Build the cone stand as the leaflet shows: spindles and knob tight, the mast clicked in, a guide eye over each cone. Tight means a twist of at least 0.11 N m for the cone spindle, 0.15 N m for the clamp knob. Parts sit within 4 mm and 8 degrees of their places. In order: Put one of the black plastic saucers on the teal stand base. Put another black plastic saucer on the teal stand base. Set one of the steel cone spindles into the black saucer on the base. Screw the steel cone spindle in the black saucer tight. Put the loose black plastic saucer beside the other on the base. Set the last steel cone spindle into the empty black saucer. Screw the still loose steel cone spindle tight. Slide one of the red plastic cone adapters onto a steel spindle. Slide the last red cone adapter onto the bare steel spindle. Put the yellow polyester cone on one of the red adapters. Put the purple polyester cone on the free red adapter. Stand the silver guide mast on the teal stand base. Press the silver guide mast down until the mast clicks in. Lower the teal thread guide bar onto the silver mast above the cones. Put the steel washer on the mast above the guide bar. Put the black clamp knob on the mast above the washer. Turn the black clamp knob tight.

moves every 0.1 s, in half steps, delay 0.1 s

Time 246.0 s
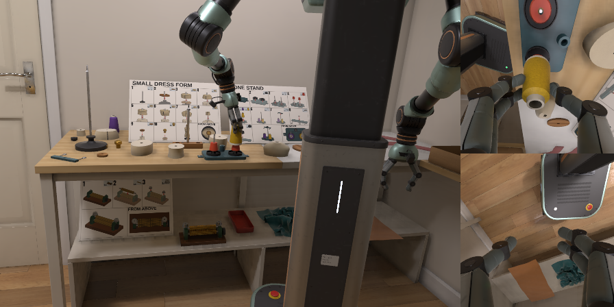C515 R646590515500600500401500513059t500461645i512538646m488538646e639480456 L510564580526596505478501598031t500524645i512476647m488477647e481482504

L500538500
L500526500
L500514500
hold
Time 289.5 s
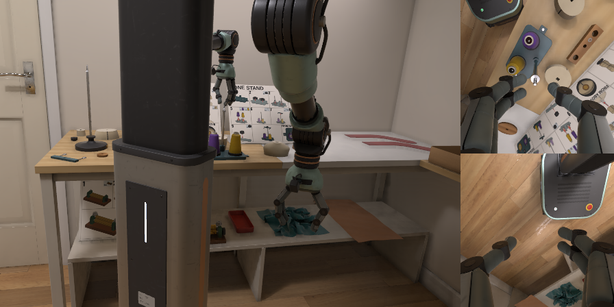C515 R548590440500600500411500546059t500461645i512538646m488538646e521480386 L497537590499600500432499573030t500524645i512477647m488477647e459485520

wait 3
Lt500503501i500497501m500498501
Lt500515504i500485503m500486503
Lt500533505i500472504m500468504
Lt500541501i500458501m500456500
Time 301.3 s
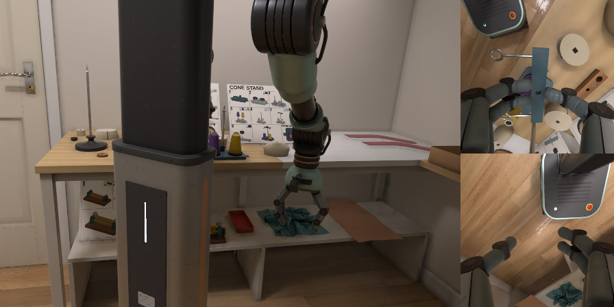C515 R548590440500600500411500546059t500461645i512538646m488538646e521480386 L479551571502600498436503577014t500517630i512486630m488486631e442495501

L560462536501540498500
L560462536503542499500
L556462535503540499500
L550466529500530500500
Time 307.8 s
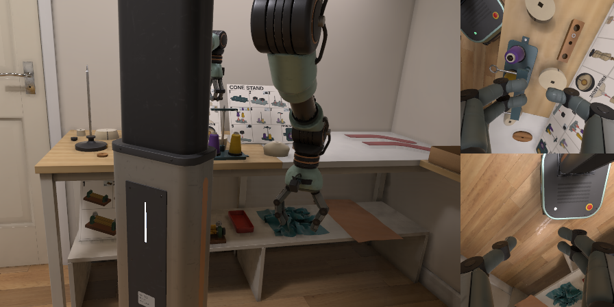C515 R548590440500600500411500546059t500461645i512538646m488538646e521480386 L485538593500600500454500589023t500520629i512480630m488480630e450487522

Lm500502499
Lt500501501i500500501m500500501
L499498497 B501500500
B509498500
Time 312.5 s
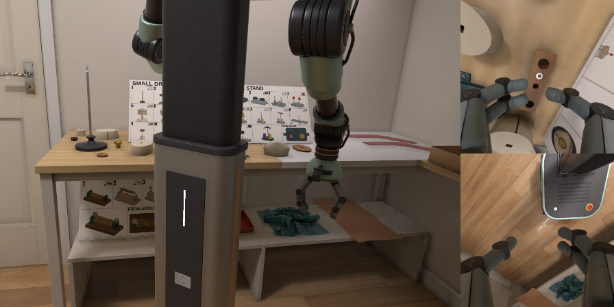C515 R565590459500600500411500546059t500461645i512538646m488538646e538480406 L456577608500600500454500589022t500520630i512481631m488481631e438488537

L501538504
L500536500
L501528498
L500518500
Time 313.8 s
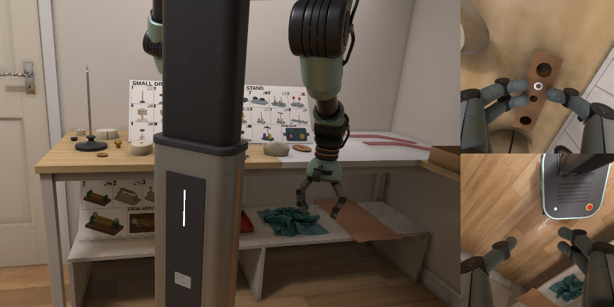C515 R566590459500600500411500546059t500461645i512538646m488538646e538480406 L456587609500600500454500589023t500520629i512481630m488481630e443487542

L497498497
L497500497
L499502497
Li500501500
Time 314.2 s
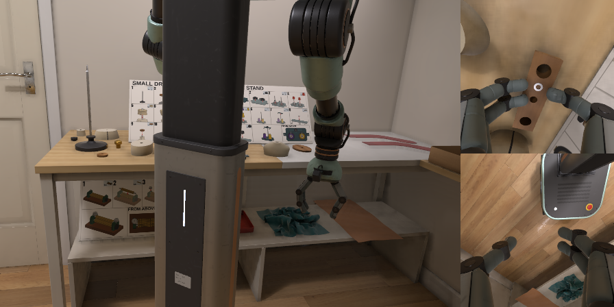C515 R566590459500600500411500546059t500461645i512538646m488538646e538480406 L455587609500600500454500589023t500521629i512481630m488481630e443487542

hold
Lt500499500
hold
Lt500496500i500504500m500504500
Lt500495500i500505500
Lm500505500
Lt500497501i500504501m500504501
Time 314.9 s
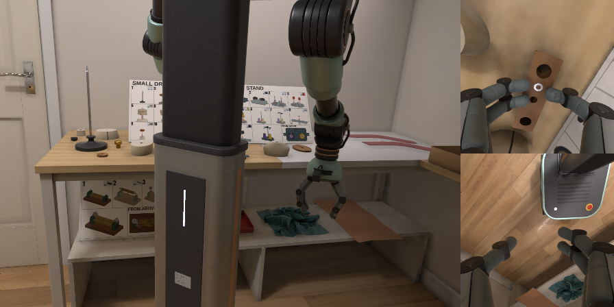C515 R566590459500600500411500546059t500461645i512538646m488538646e538480406 L455587609500600500454500589015t500517629i512485630m488484630e443487542

Lt500497501i500504501m500504501
Li500504500m500504500
Lt500497500i500505500m500505500
Lt500496500i500505500m500505500
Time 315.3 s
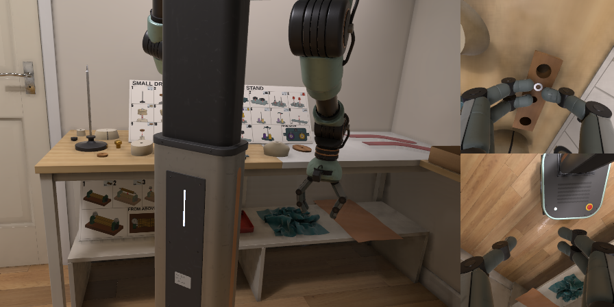C515 R566590459500600500411500546059t500461645i512538646m488538646e538480406 L455587609500600500454500589008t500514630i512489630m488488630e443487542

Li500505500m500505500
Lt500501500i500499500m500505500
Lt500499499i500501499m500500499
Lm500499500
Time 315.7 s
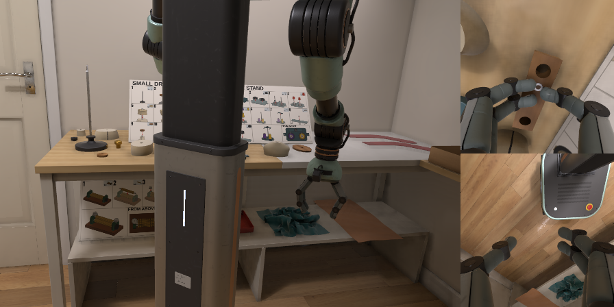C515 R566590459500600500411500546059t500461645i512538646m488538646e538480406 L455587609500600500454500589004t500513630i512490631m488494630e443487542

Li500502500m500499500
hold
hold
hold
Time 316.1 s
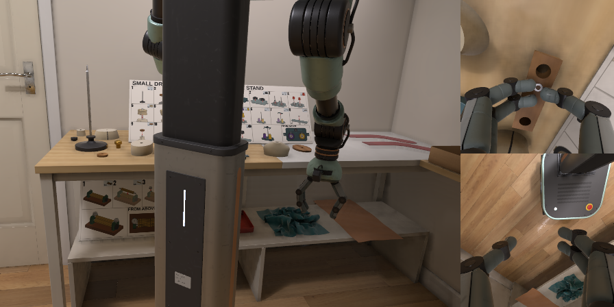C515 R566590459500600500411500546059t500461645i512538646m488538646e538480406 L455587609499600500454500589004t500513629i512490631m488493630e443487542

L501498498
L501494498
L501488498t500498499
L501476498
L499466497
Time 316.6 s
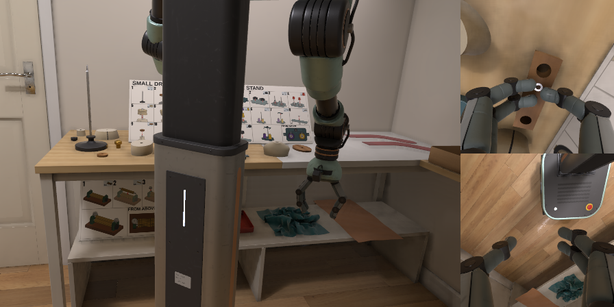C515 R566590459500600500411500546059t500461645i512538646m488538646e538480406 L455585609500600500454500589004t500512629i512490631m488493630e442488540

L499454497
L501442498i500503498
L503430499
L503422499
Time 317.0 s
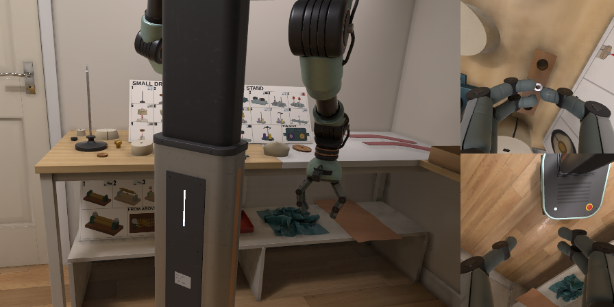C515 R566590459500600500411500546059t500461645i512538646m488538646e538480406 L455574608499600500454500589004t500512629i512490631m488493630e435488536

L504418499
L508418501
L526436498500506500500
L547456497500512500500
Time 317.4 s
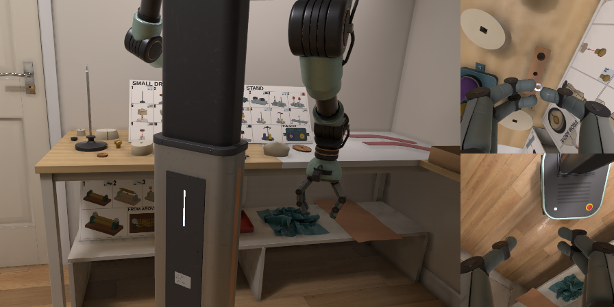C515 R565590459500600500411500546059t500461645i512538646m488538646e538480406 L457557609499600500454499589004t500512629i512490631m488493630e431488535

L566468490498514499500
L577468483500516500500
L578468479500516500500
L576464479500516500500
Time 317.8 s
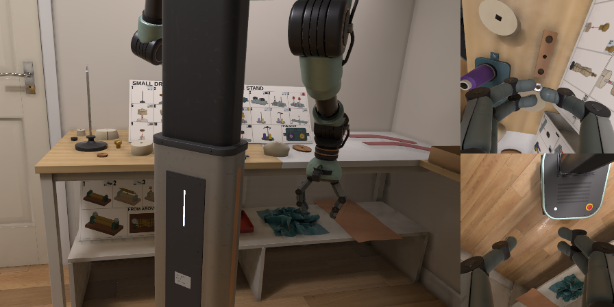C515 R566590459500600500411500546059t500461645i512538646m488538646e538480406 L471550606500600500464500593004t500512630i512490631m488493630e441491533

L573460477499514502500
L569458474499514502500
L567458467500512500500
L564464460500508500500
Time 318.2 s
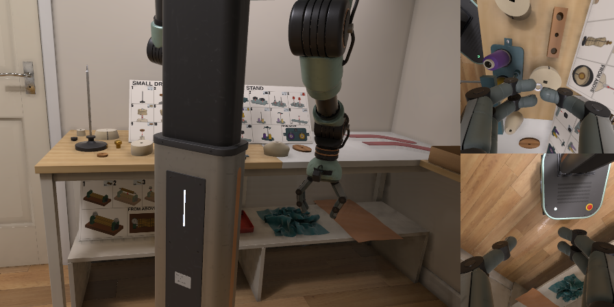C515 R566590459500600500411500546059t500461645i512538646m488538646e538480406 L487542601499600500475499597004t500512629i512490631m488493630e454493530

L557476455
L545486458
L530494466
L518498476
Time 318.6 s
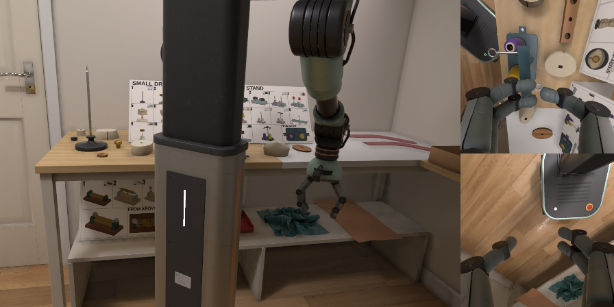C515 R566590459500600500411500546059t500461645i512538646m488538646e538480406 L499537592499600501477499597004t500512629i512490631m488493630e464494522

L508498488
hold
hold
hold
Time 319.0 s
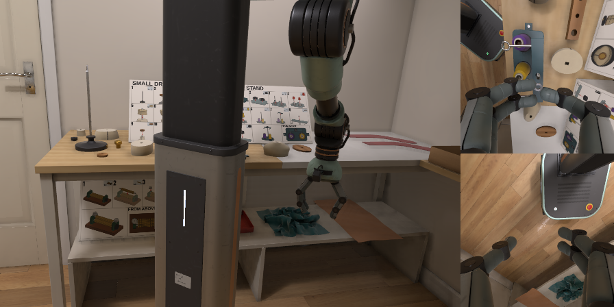C515 R566590459500600500411500546059t500461645i512538646m488538646e538480406 L500537590499600500477499597004t500512629i512490631m488493630e465494520

hold
L498500499
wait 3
L496502499
L494504498
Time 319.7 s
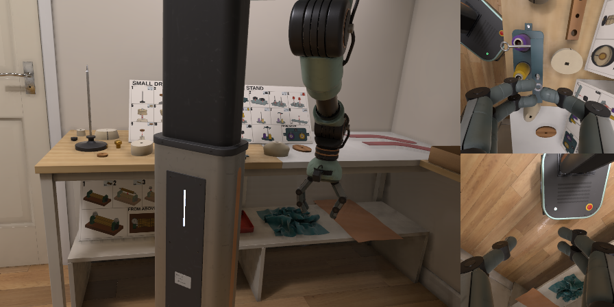C515 R566590459500600500411500546059t500461645i512538646m488538646e538480406 L500538590499600500477500597004t500512630i512490631m488493630e465494521

L493508496
L493510496
L494510498
L498508499
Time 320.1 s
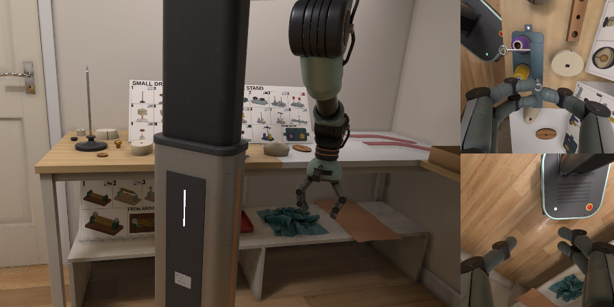C515 R566590459500600500411500546059t500461645i512538646m488538646e538480406 L499540590499600500477499597004t500512630i512490631m488493630e463495520

hold
L501502498
L499502497
L499502497
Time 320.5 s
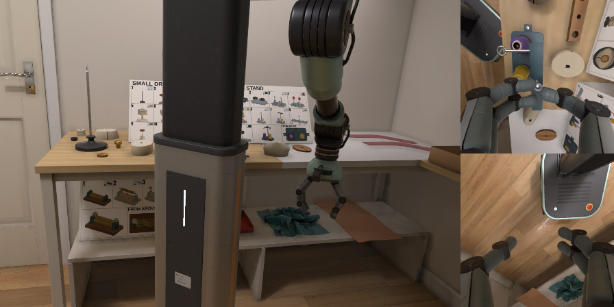C515 R566590459500600500411500546059t500461645i512538646m488538646e538480406 L499541590499600500477500597004t500512630i512490631m488493630e463495520

L499502497
L499504497
hold
hold
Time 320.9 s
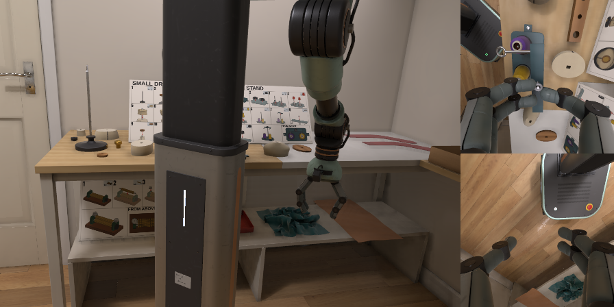C515 R566590459500600500411500546059t500461645i512538646m488538646e538480406 L499542590499600500477500597004t500512630i512490631m488493630e463495520

L500498500
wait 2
L499502497
L499506497
L499510497
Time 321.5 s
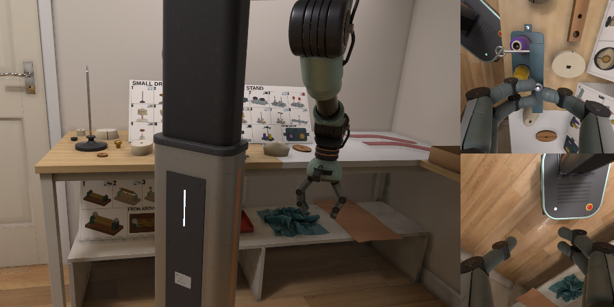C515 R566590459500600500411500546059t500461645i512538646m488538646e538480406 L499543590499600500477500597004t500512629i512490631m488493630e463495520

L500510500
hold
hold
hold
Lt500499500i500502499
